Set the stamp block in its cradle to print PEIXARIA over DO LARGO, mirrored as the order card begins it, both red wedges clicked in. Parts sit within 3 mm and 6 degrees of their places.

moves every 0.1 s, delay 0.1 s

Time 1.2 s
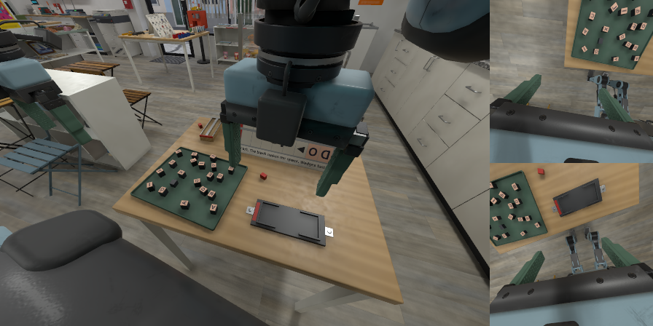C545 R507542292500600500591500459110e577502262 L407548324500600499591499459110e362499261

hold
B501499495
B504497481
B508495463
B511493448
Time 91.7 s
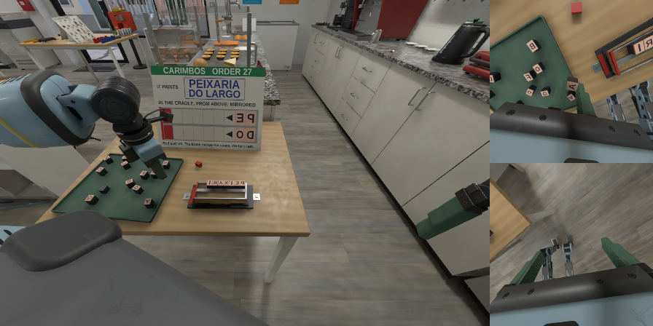C545 R574557272500600500591500459110e626524220 L441589332499600500560500420019e370535302

L552500497500542500500e539489536
L546500497501537500500
L537500498500531499500
L524502499500520499500
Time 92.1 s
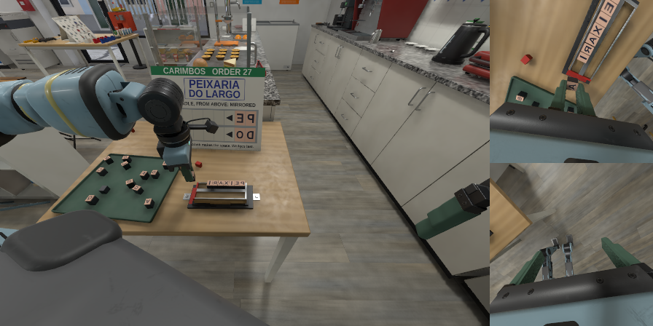C545 R574558272500600500591500459110e625524220 L459589331499600500514500401019e383531313

L512506499500510500500
L504511500500504500500
L501514500
L500512500
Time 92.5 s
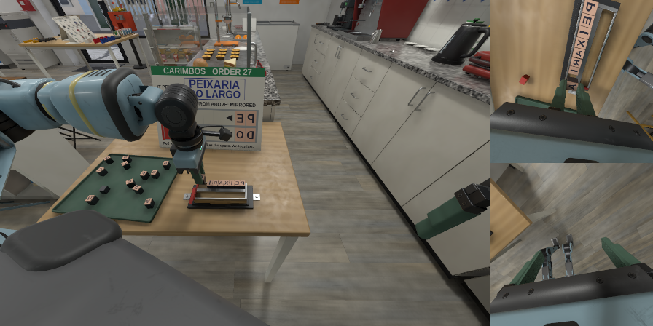C545 R574558272500600500591500459110e626524220 L464593330500600500499500400019e389531317

L500508500
hold
hold
hold
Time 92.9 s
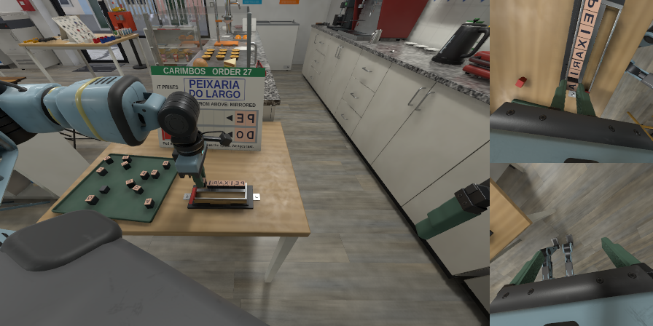C545 R574558272500600500591500459110e626524220 L464595330500600500499500400019e389532317

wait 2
L500501500
L501504500
L502506500
L502506501
L502505501
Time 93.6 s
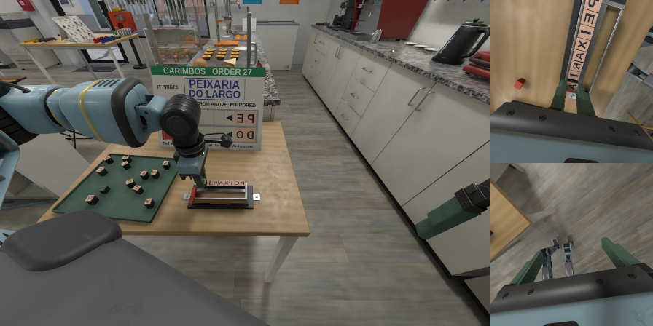C545 R574558272500600500591500459110e626524220 L464597330500600500499500400019e389532317

L502505500e501505502
L501504500
L501502500
hold
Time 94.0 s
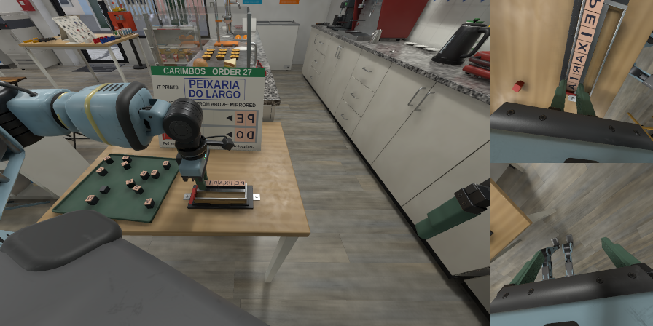C545 R574558272500600500591500459110e626524220 L465599331500600500499500400019e390534318

L500501500
hold
L500501500500500500510
L500501500500500500506
hold
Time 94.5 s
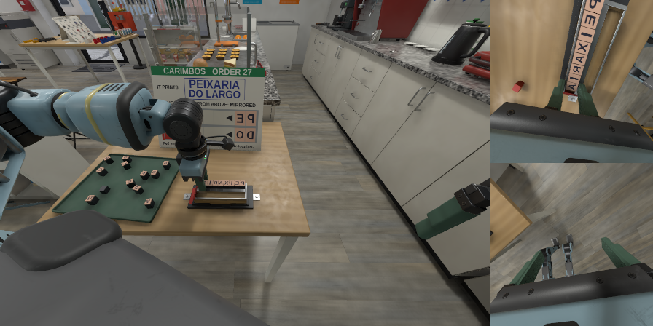C545 R574558272500600500591500459110e626524220 L465599331500600500499500400029e390534318

hold
hold
hold
hold
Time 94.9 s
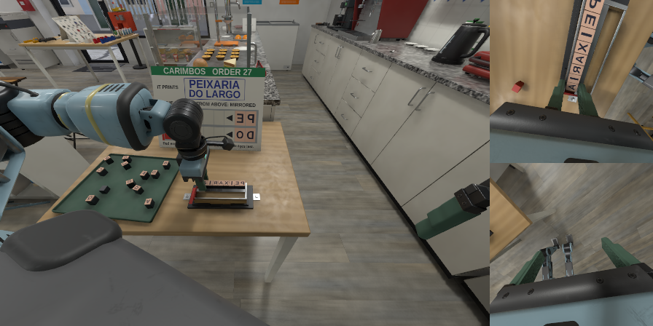C545 R574558272500600500591500459110e626524220 L465599331500600500499500400025e390534318

L500497500
L500493500
L500487500
L499484499
L496488500500503500500
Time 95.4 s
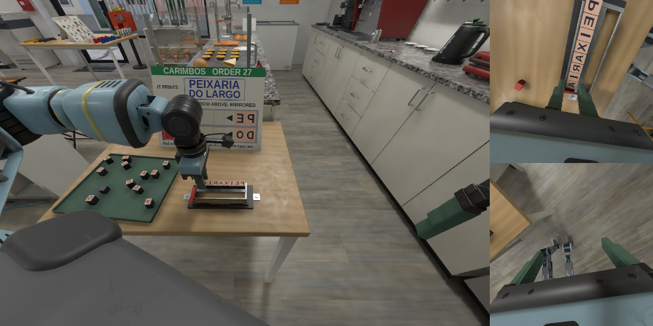C545 R574558272500600500591500459110e626524220 L465595331500600500499500400025e390532318

L492495500500508500500
L483499501500518500500
L473500501500529500503
L463500500500538500500e468511477
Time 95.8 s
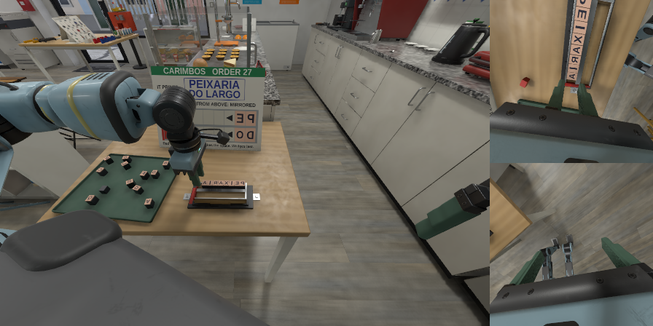C545 R574558272500600500591500459110e626524219 L461593331500600500486500401025e386532315

L458500500500543501500
L457501500501545501500
L458500500501545500500
L458500500500544500500
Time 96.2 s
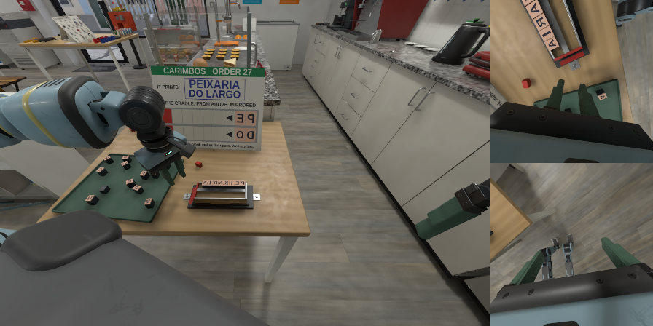C545 R574558272500600500591500459110e626524219 L442593330500600500426500432028e369537300

L457500501500544501500
L458500501500544501500
L459500501500543501500
L464500500500538501500
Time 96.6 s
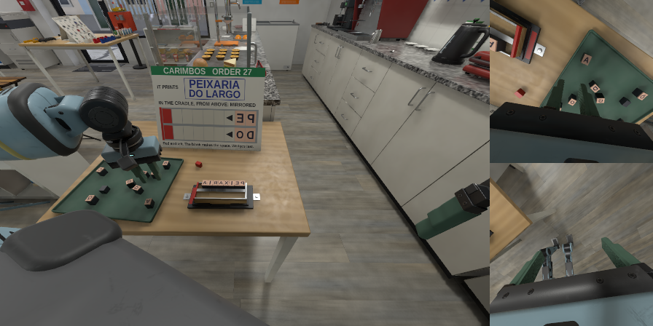C545 R574558272500600500591500459110e626524220 L424593331501600500401501490028e359541286

L471501500500532501500
L481504500500521501500
L491509500500511500500
L497510500
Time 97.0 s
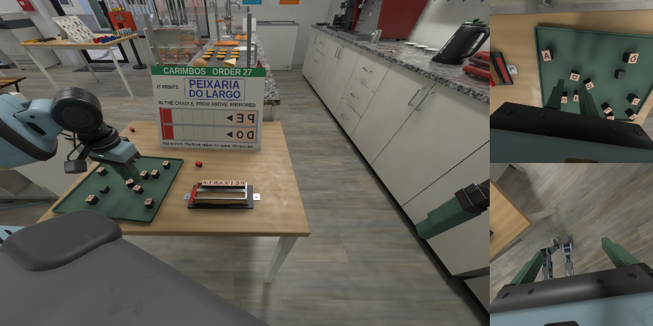C545 R574558272500600500591500459110e626524220 L413594331500600500404500529028e356544280

L499508501
L500504501
L500502500
hold
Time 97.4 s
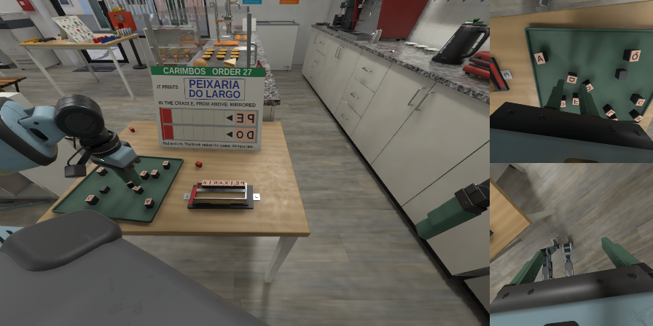C545 R574558272500600500591500459110e626524220 L413597331500600500405501531028e356545279

hold
hold
L500505500
L500511500
L500515500
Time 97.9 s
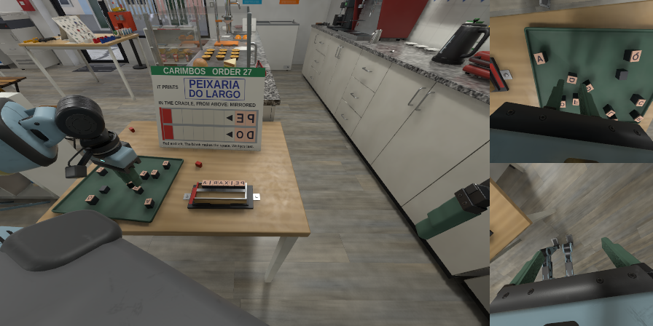C545 R574558272500600500591500459110e626524220 L413598331500600500405500531028e356545279

L500516500
L500513501
L500509500
hold
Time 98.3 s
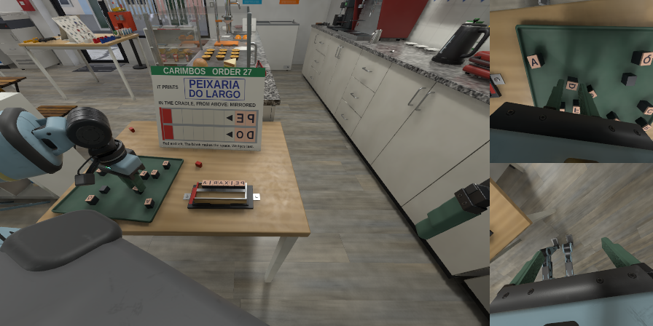C545 R574558272500600500591500459110e626524220 L413604331500600500405500531028e356545279

L500501500500500500485
hold
hold
hold
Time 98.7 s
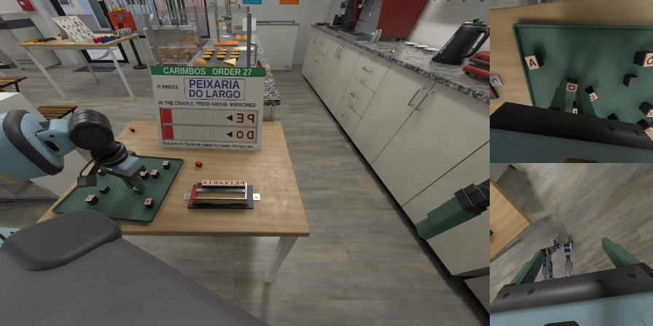C545 R574558272500600500591500459110e626524220 L413605331500600500405500531019e356545279

hold
L500498500500500500493e499496501
L500494500500500500504
L500487500
L500478500
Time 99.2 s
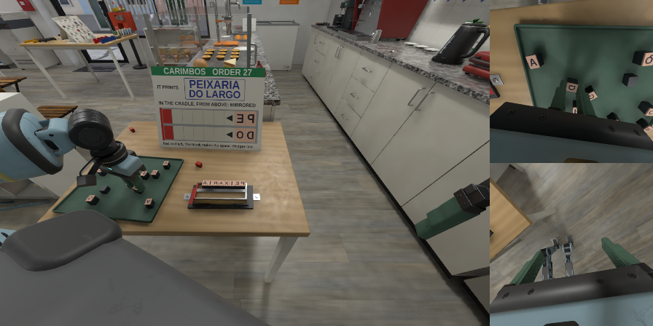C545 R574558273500600500591500459110e626524220 L413604331500600500405500531019e356544279

L501472499
L502471499500498501500
L509477499500494501500
L518485498500488500500
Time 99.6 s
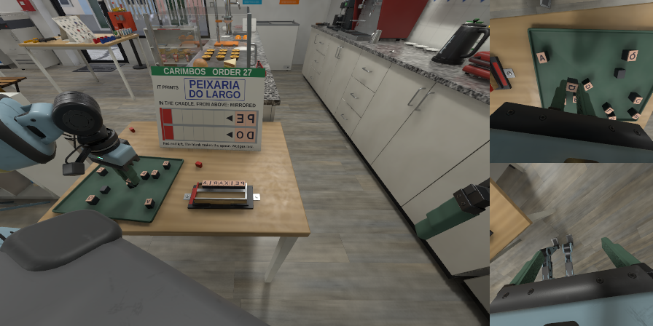C545 R574558273500600500591500459110e626524220 L413593331500600500405500530019e356544280

L532493497500479500500
L544497495500470499500
L552500494500465499500
L555500494500463499500e529487542
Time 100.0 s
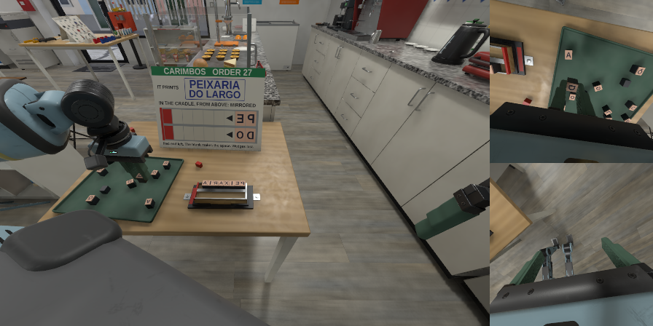C545 R574558273500600500591500459110e626524220 L426589330500600500400500501019e361540289

L556500494500461499500e535489543
L557501494500460499500
L558500494500460499500
L560500493499459499500
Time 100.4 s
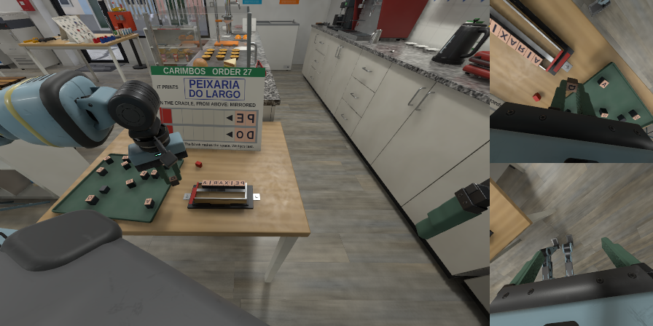C545 R574558273500600500591500459110e626524220 L453589327500600500419500441019e381532311

L561499493500458499500e554487534
L560500494500458499500e558490529
L558500493500460499500e558493524
L548500494500467499500
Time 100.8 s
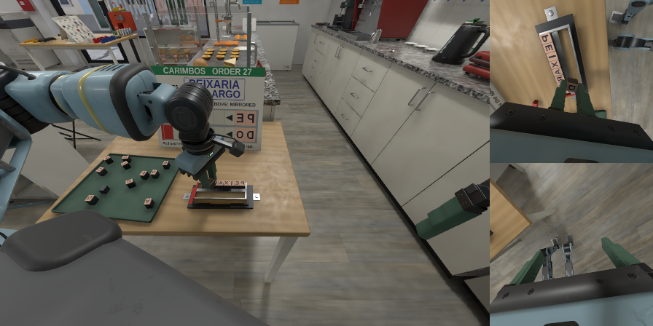C545 R574557272500600500591500459110e625523219 L478589324500600500467500406019e405527324

L535501496500475499500
L519504498499485500500
L509506500500492500500
L503511500
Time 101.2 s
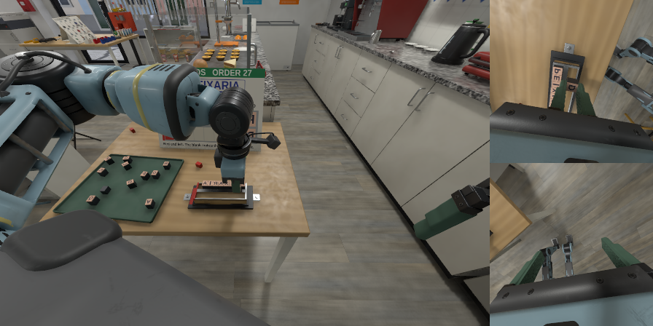C545 R574559273500600500591500459110e626524220 L492591323499600500498500400019e416527327

L501514500
L500512500
L500507500
hold
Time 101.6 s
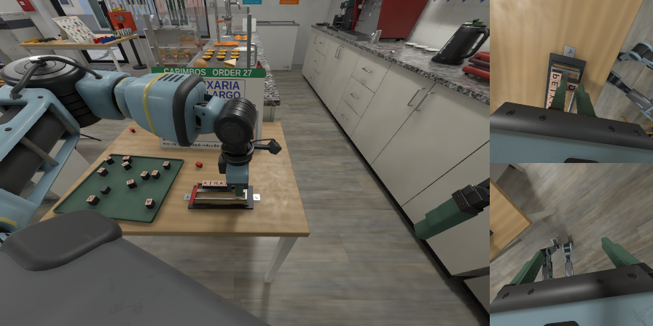C545 R574558273500600500591500459110e626524220 L492596323500600500499500400019e417529328

hold
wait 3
L500501500
L501503500
L502505500
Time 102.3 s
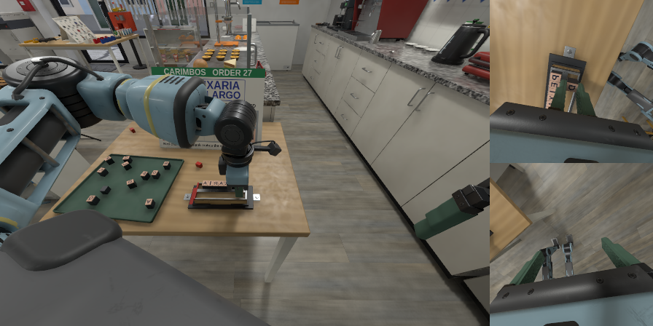C545 R574558273500600500591500459110e626524220 L492596323500600500499500400019e417529328

L503505501
L502505501
L502505500
L501505500e500506501
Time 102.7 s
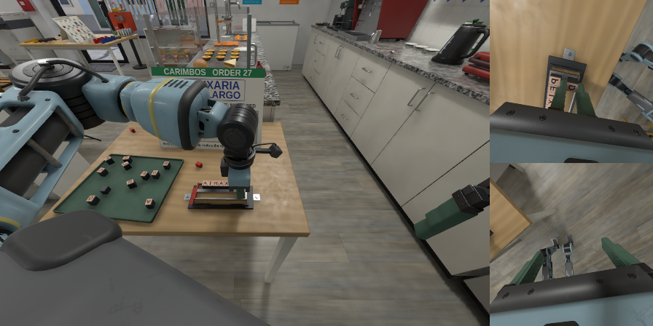C545 R574558273500600500591500459110e626524220 L493598323500600500499500400019e418530328

L501503500
L500501500
hold
hold
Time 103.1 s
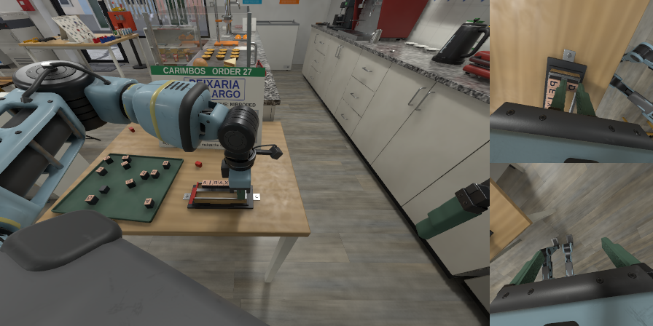C545 R574557272500600500591500459110e626524220 L494599322500600500499500400019e418530328

L500501500500501500510
L500501500500501500503
L500499500
L500497501
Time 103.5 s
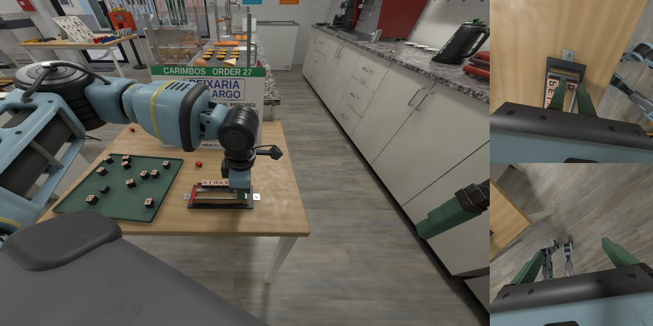C545 R574558272500600500591500459110e626524220 L494599322500600500498500400022e418530328

L500493500
L500488500
L499485500
L497489501500501500500
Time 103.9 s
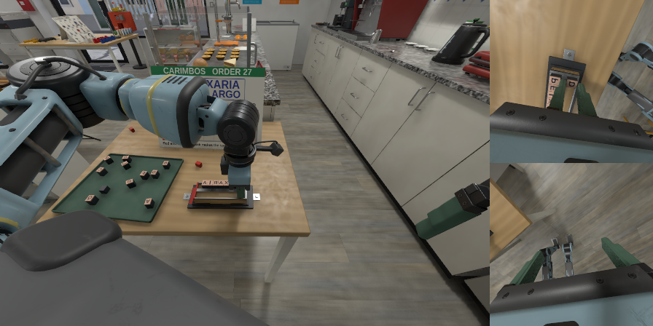C545 R574558272500600500591500459110e626524220 L493595323500600500498500400022e418529328

L493495503500503500500
L482499507500507500500
L469500512500511500508e469507493
L455500518500516500500e454509487
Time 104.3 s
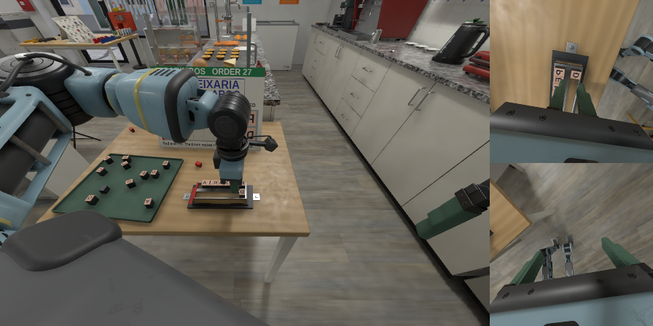C545 R574558273500600500591500459110e625524220 L486593326500600500489500401024e410528326

L445500522500520500500e448509481
L440500524500523500500e446508475
L437500525500524500500e449507471
L436500525500524501500e452511469
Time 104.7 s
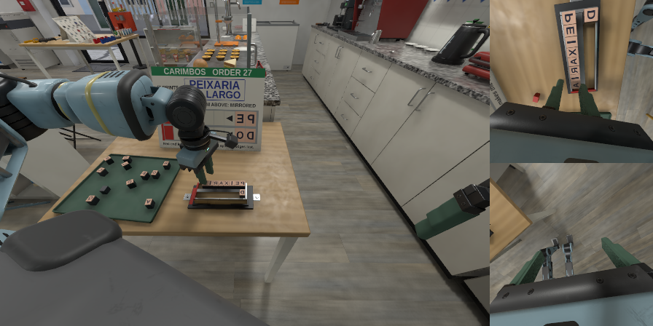C545 R574558272500600500591500459110e626524220 L461593335501600500458500409030e387532316

L437499526501525501500e458511468
L437501526500525501500e464510469
L437500526500525501500e470509470
L436499525500525501500e475508472
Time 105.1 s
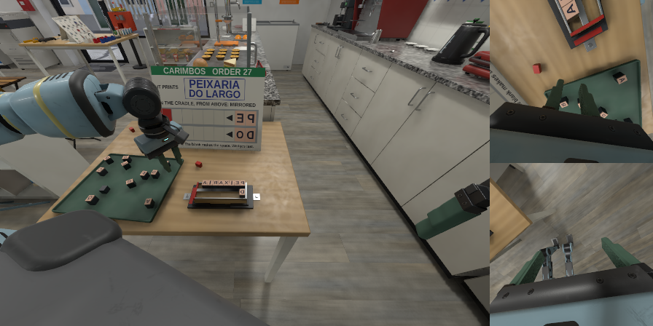C545 R574558272500600500591500459110e626524219 L434593346500600500429500430030e371536302

L437500525500524501500e480508475
L437500526501524500500
L438500526501524500500
L441500524500523501500
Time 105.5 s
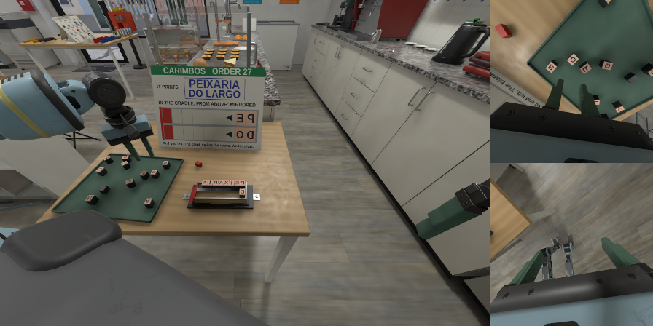C545 R574557272500600500591500459110e626524219 L410593355501600500411501455030e365538295

L447500522500521501500
L458500517501517501500
L471501512501512501500
L484506507500507501500
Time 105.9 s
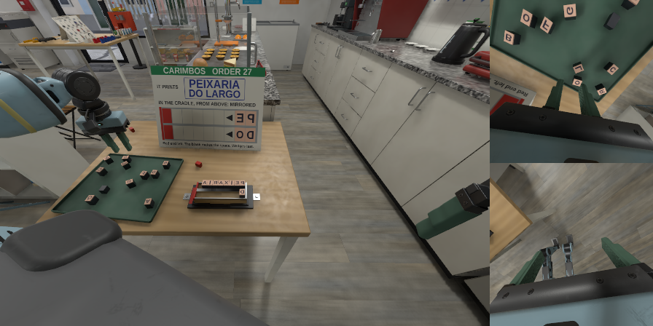C545 R574557272500600500591500459110e626524220 L388593364500600500402500482030e362539291

L494510504
L499510502500501500500
L500507501
hold
